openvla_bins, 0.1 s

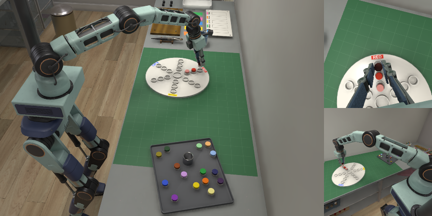R 213 -258 1662, 26 60 76, 46 62 -64, 24. Base. Camera 1867, 0 -72 -69

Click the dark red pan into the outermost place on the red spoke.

128 129 130 128 128 128 27 128 128 128
